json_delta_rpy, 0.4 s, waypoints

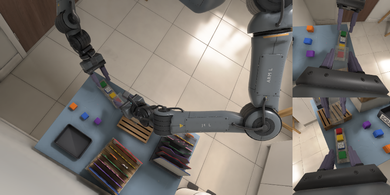R 321 -59 59, 12 72 -68, 99 -17 0, 44. L 346 68 94, -12 -67 -73, -99 17 0, 42. Base. Camera 610 190 947, -38 -5 -92, -60 77 21

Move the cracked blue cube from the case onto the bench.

{"right": {"position": {"x": 5.4, "y": 33.0, "z": -3.9}, "rotation": {"roll": -4.3, "pitch": 0.8, "yaw": 0.0}}, "left": {"position": {"x": 0.0, "y": 0.5, "z": -0.1}, "rotation": {"roll": 0.0, "pitch": 0.3, "yaw": 0.0}, "grip": 0.35}, "base": {"forward": -0.5, "left": -0.1, "turn_left": 0.0}}
